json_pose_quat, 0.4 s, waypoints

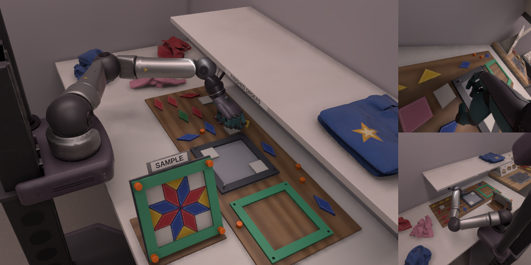R 593 12 52, 0 0 -100, 49 -87 0, 23, tips 16 21 107, 17 73 108, 6 44 74, -9 40 66, -22 39 59. Base. Camera -6 -810 851, 38 67 -64, 89 -45 7
{"arm": {"position": [0.593, 0.012, 0.052], "rotation": [0.001, 0.967, 0.255, -0.002], "gripper": 0.023, "thumb": [0.016, 0.021, 0.107], "index": [0.017, 0.073, 0.108], "middle": [0.006, 0.044, 0.074], "ring": [-0.009, 0.040, 0.066], "little": [-0.022, 0.039, 0.059]}, "base": [0.000, 0.000, 0.000]}

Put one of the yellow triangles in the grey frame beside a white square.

{"arm": {"position": [0.645, 0.073, 0.052], "rotation": [-0.001, 0.874, 0.486, 0.002], "thumb": [0.017, 0.020, 0.107], "middle": [0.006, 0.044, 0.075], "ring": [-0.009, 0.041, 0.066], "little": [-0.021, 0.039, 0.059]}}
